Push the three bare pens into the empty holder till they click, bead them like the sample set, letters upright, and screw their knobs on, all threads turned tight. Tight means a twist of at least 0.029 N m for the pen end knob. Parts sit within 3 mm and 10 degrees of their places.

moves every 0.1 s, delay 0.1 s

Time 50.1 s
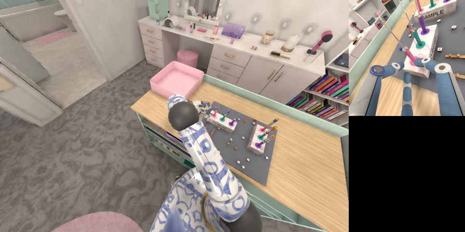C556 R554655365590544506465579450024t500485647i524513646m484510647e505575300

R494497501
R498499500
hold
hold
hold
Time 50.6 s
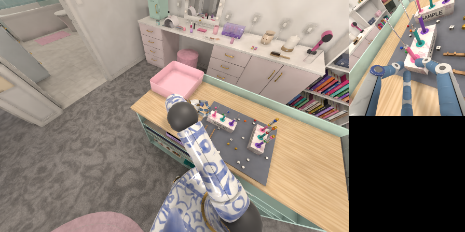C556 R552654365590544506465579450023t500485647i524513646m487508647e504575299

R501495500502502502500t500494500i494497501m495502500
R501488500505503505500t500492500i495498501m494503500
R501478500508505509500i496498500
R501471500511508513500
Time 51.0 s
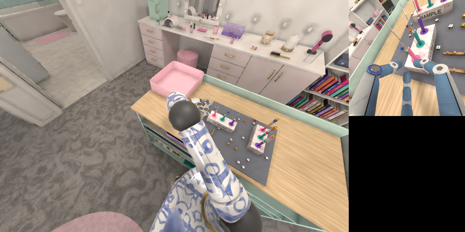C556 R552651365588548506460579455027t500479647i520512647m483510647e506572298

R501463501513511516500
R502458500515513519500
R505457499515515520500
R508460497515516520500
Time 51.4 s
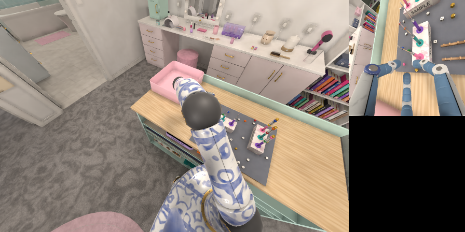C556 R552638366577564504439575475029t500477647i519511646m481511647e514558293

R514470494514517520500
R521479489512517520500
R530489485510519520500
R536497481509520520500
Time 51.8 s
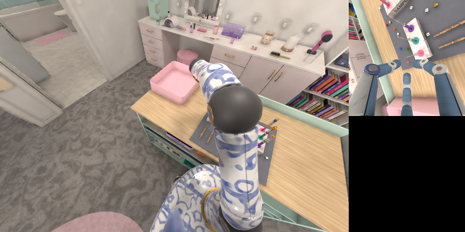C556 R558624362553585503415552510029t500477647i519511646m481511647e527546285

R540502479508520519500
R541503479507521519500e527489487
R541503479505521520500e526493492
R540503479504521519500
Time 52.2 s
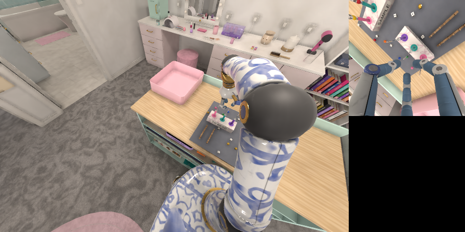C556 R574625354527596501412525541029t500477647i519511646m481511647e540540279

R536503481503519517500
R530503484502516514500
R522502489501512511500
R514501493500508507500
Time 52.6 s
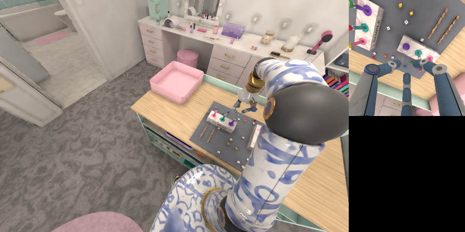C556 R588627347505600500422503563029t500477647i519511646m481511647e550539277

R507501496500504503500
hold
hold
hold
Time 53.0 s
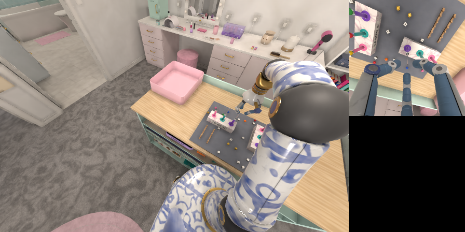C556 R590627345500600501426500567029t500477647i519511646m481511647e553539277

R500504500
R500509500
R500517501
R499524501
R499529500
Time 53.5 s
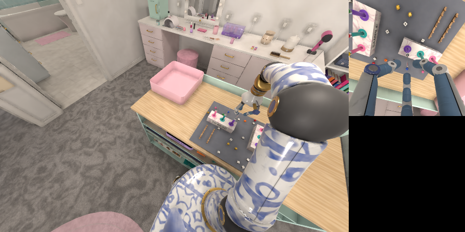C556 R590631346500600500426500567029t500477647i519511646m481511647e553540279

R499530500
R499529500
R499525500
R500520500500500500500
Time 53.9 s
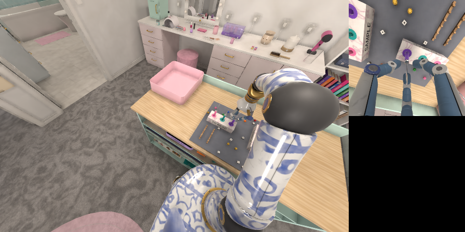C556 R590643346500600500426500567029t500477647i519511646m481511647e554543283

R500515500
R500510500
R500505500
R500502500
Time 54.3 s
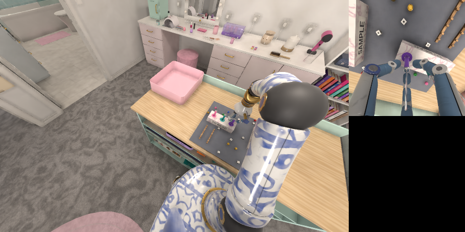C556 R590650346500600500426500567029t500477647i519511646m481511647e555545286

hold
hold
Rt500504499i498499500m504498499
Rt500506499i496498500m506497499
hold
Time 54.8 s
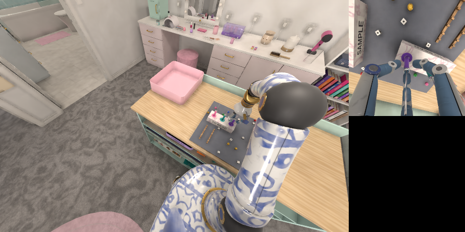C556 R590651346500600500426500567026t500479647i519511646m482510647e555545286

Rt500504500i496498500m504497500
Rt500504500i496498500m504497500
Ri496498500m504498500
Rt500504500i496497500m504498500
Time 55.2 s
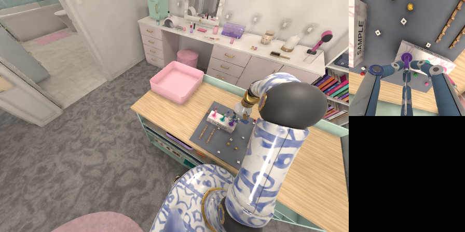C556 R590651346500600500426500567015t500485646i514508647m488507647e555545286

Rt500504500i496497500m504498500
Rt500504500i496497500m504497500
Rt500501500i499499499m501499499
Rt500504498i494496496m505497496
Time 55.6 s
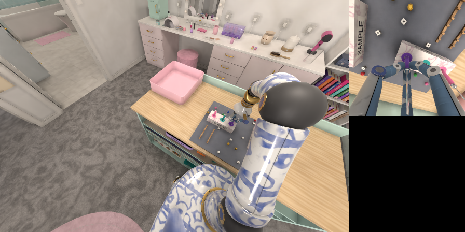C556 R590651346500600500426500567009t500487647i512507648m491506647e555545286

Rt500507495i489494493m510494493
Rt500510494i487492492m512493492
Rt500509495i488493493m512494493
Rm511494494
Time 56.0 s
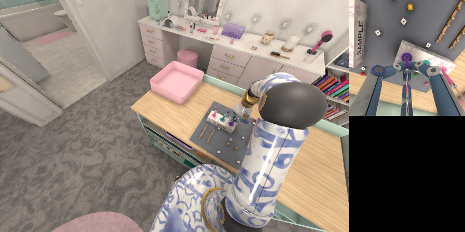C556 R590651346500600500426500567007t500488646i511506646m491505646e555545286

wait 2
Rt500515492i481488487m519489487
R500501500t500523486i471483477m528484477
Rt500525484i469482474m529483474
R500502500t500522486i472483477m527485478
R500504500t500517490i478486484m521488485
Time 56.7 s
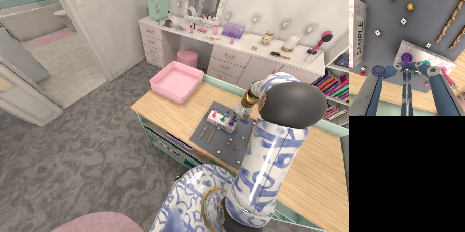C556 R590651346500600500426500567005t500489645i510506646m493504645e555545286

R500505500
R500508500t500519489i475484481m524486482
R500511500t500522486i472482477m526485478
R499512500t500524484i469482474m529483474
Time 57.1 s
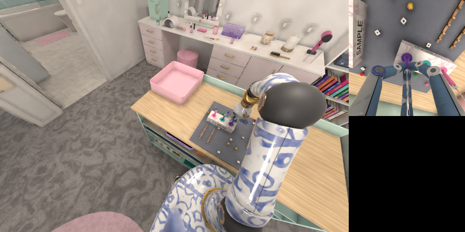C556 R590652346500600501426500567005t500489645i510506646m493504645e555545287

R499514500
R499515500i470482475
R499515500
hold
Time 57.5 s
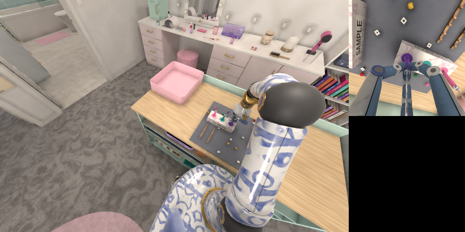C556 R590653347500600501426500567004t500489645i510506645m493504644e555546288

hold
R500512500t500519490i476486483m523487483
R500509500t500514493i481489489m517490489
R499505500t500511495i485491492m514493492e497502503
R499501499t500509496i488493494m511494494
R500498499t500508497i490494495m509495495
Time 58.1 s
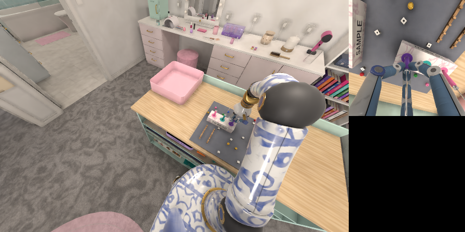C556 R590652346500600501426500567006t500488645i510506645m493504645e555545287

R500497500t500507497i491495496m508496496
R500495500t500506497i492496496m507497496
R500494500t500505498i493496497m506497497
R500494500i493496496
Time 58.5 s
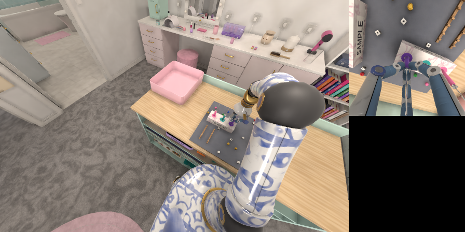C556 R590651346500600500426500567007t500487646i511506646m492504646e554545286

R500495499
Ri494496496m505497497
hold
Ri495496497
hold
Rt500504498i496497498m504498498
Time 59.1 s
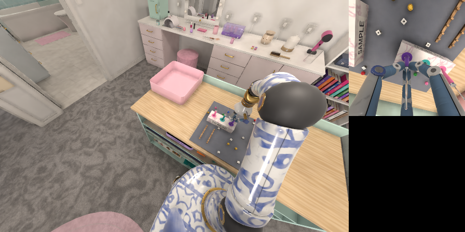C556 R590650346500600500426500567008t500487647i511507646m492504646e554545286

Rt500501499i499499499m501499499
Rt500499500i501500500m499500500
Rt500499500i501501500m499501500
Rt500498500i502501500m498501500
Rt500497500i502501500
Rt500494500i505503500m494504500
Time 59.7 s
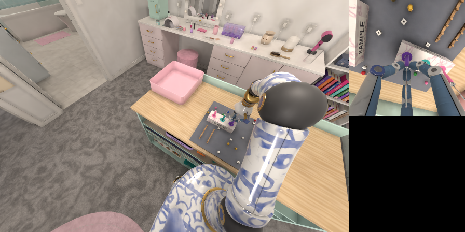C556 R590650346500600500426500567011t500485647i512508647m490505646e554545286

R500500500t500496500i504502500m494504500
hold
Rm497502500
R500499500i501500500
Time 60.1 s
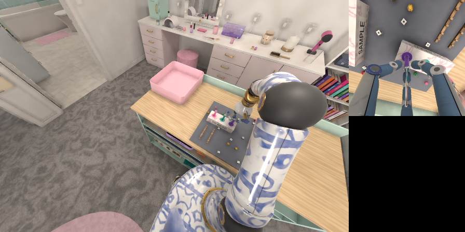C556 R590650346500600500426500567022t500480647i516510647m485509646e554545286

R500495500
R500488500
R500478500
R501470500
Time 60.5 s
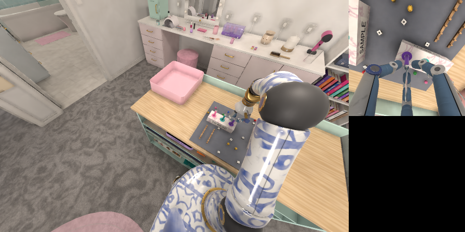C556 R590647346500600500426500567023t500480647i517510647m483510646e554544285

R503465498
R508463496
R517468492500499500500
R527476487
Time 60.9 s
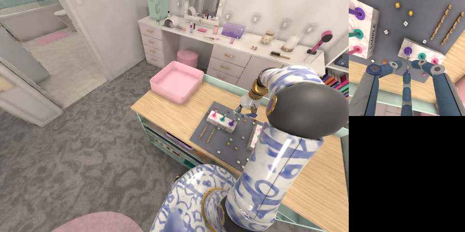C556 R590635345500600501426500567024t500480647i517510647m483510646e554540279

R537485481500498501500
R545491478
R549495476500498500500e516503500
R550496475500498500500
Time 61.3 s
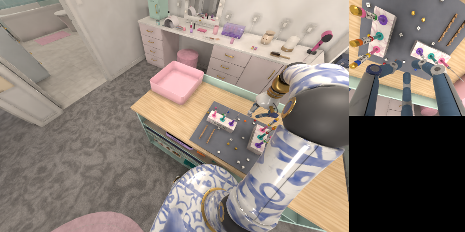C556 R603626339499600501424499565024t500480647i517510647m483510646e559539276

R550496475500498500500
R551496475500498500500
R548498476500498500500
R546501478500498500500
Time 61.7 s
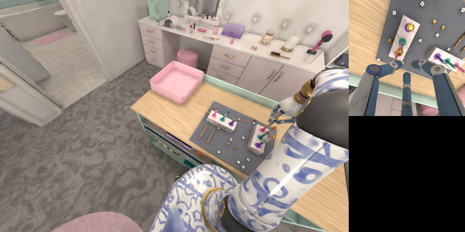C556 R627624328499600501422498563024t500480647i517510647m483510646e568541276

R538511481500498500500
R529522486500498500500
R517535492500498500500
R508545496500498500500e511513511
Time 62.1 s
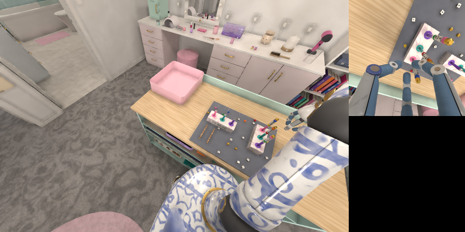C556 R643629320498600501420497560024t500480647i517510647m483510646e578546277

R503551499500498500500e509514513
R501553500501498500500e510515513
R501549500501498499500
R500542500
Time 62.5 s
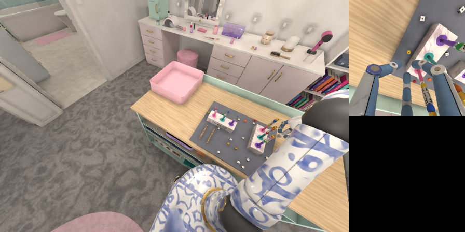C556 R646646319497600501419497558024t500480647i517510647m483510646e583552282

R499530500500499500500
R500519500
R500509500
hold
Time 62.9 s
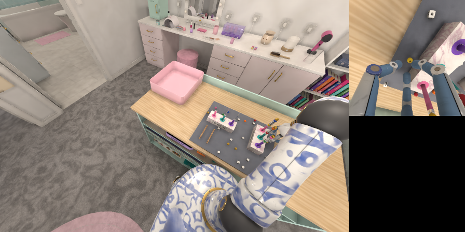C556 R646663319497600502418496556024t500480647i517510647m483510646e587557285

hold
hold
R500503500
R499506499
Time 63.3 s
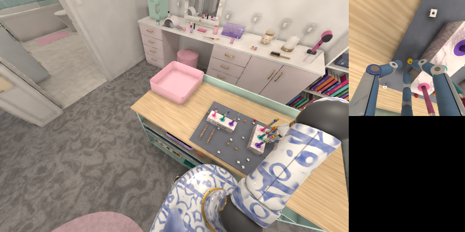C556 R646664319497600502418496557024t500480647i517510647m483510646e587558286

R499511499
R498514500
R499514500
R499512500
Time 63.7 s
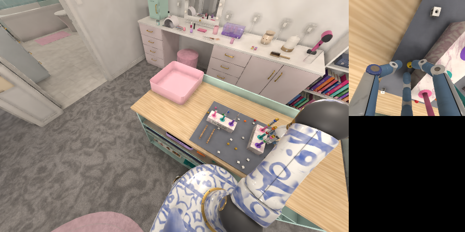C556 R645669319497600502418496557024t500480647i517510647m483510646e588559286

R499509500
R500505500
hold
hold
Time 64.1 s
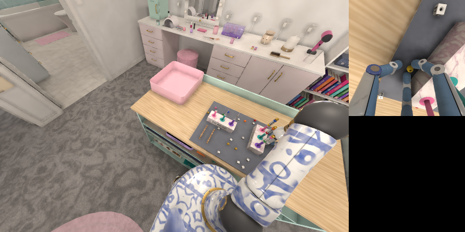C556 R645672319497600502418496557023t500480647i517510647m483510646e589561287

R500499500t500503500i497499500m502499500
R500498500t500505500i495498500m504498500
Rt500505500
Rt500505500i495497500m504498500
Rt500501500i499499500m501500500
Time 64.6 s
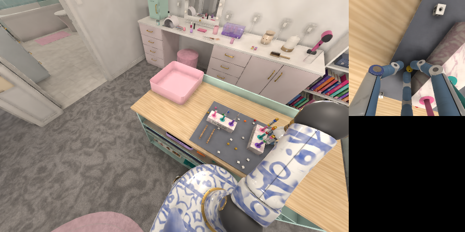C556 R645672319497600502418496557016t500484647i514508647m486508646e589561287

Ri499499499m501500499
Rm501500499
hold
hold
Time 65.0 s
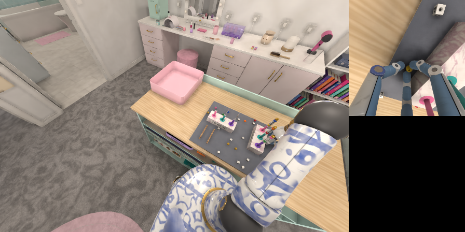C556 R645672319497600502418496557015t500486647i514507647m486508646e589561287

hold
hold
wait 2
R500499500
R501499499
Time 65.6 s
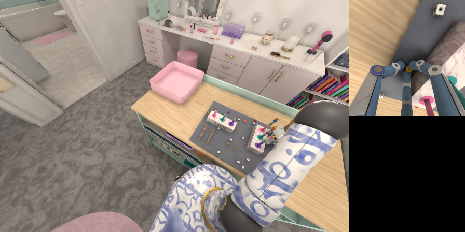C556 R645672319497600502418496557015t500485647i514507647m486508646e589561287

R504499497
R506499496
R506500496t500501500i498500500m501499500
R504501497
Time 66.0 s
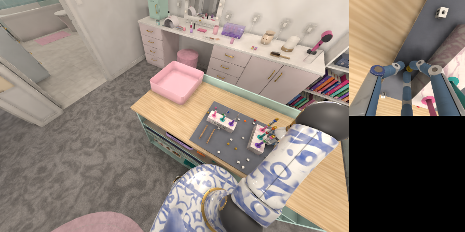C556 R647671318497600502418496557015t500485647i513507646m486508646e590561287

hold
hold
Ri499500499
hold
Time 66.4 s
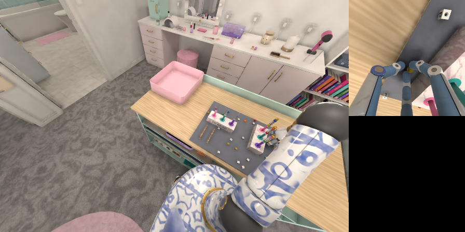C556 R648671317497600502418496557013t500486647i513507647m486507647e590561286

hold
Rt500498500i501501500m500501500
Rt500495500i503502501m498502500
Rt500494500i505503501m497503500
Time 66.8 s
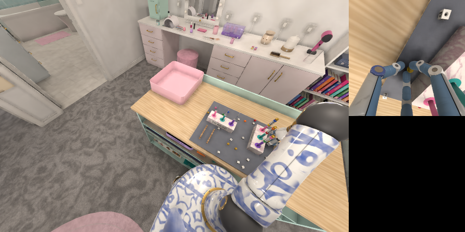C556 R647671317497600502418496557014t500486647i513507646m486507647e590561286

Rt500495500m497503500
Ri503502500
Rm499501500
hold
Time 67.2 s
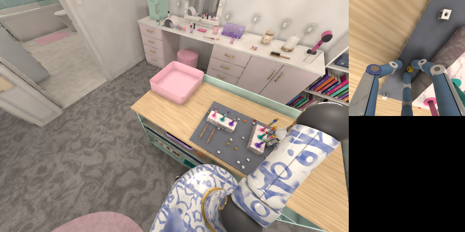C556 R647672317497600502418496557024t500480647i517510647m483510647e590561286

hold
R499500501
R499500502500500499500
R498501503499500498500
R497501504499500498500
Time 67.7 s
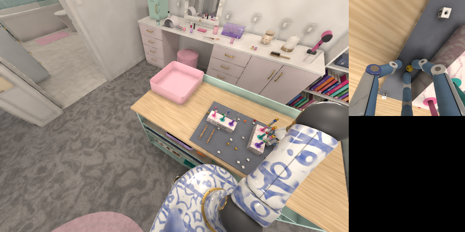C556 R647672318497600502418497557025t500480647i518510647m483510647e590561287

R497502504499500498500
R498501503
hold
hold
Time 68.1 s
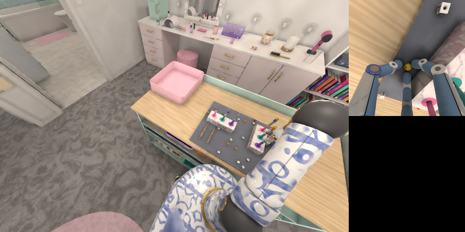C556 R646672319500600500418500557025t500480647i518510646m483510646e588561288

hold
R500500499
R501501498
R502501498i500501500
R502501498
Rm500499500
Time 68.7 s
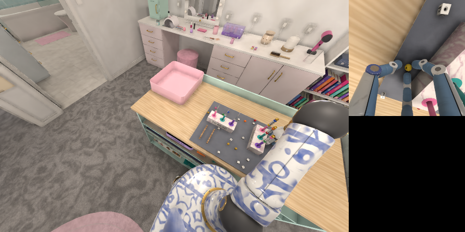C556 R647672319500600501418500557025t500480647i517511646m483511647e589561288

hold
Rm499498500
Ri501499501
R501501499t500503500i499498500m502497500
Rt500505500i497497500m504497500
Rt500505500i497496500
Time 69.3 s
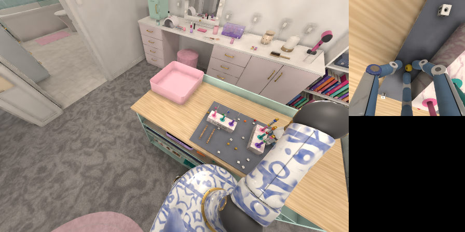C556 R647672319500600501418500557024t500481647i517512647m483510647e589561288

Rt500505500i496496500m505497500
Rt500505500i496497500m505497500
R500501499499500500500t500505500i496497500
Rt500505500i496497500m506496499
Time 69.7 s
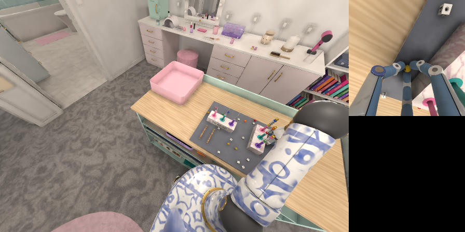C556 R647672319500600501418500557014t500487647i513508647m485509648e589561288

Rt500501500i499500500m507496499
R500503498t500501499i498499499m504497498
R500504498
R500506498
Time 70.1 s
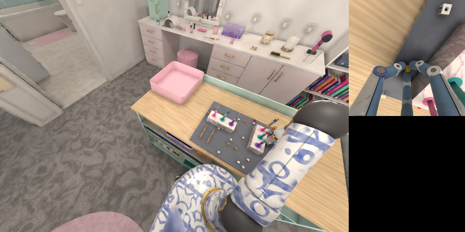C556 R647672319500600501418500557012t500488647i512507647m486509648e589561288

hold
hold
R500502498t500503499i497498498m505496498
R500499497t500504498i495497497m507495497
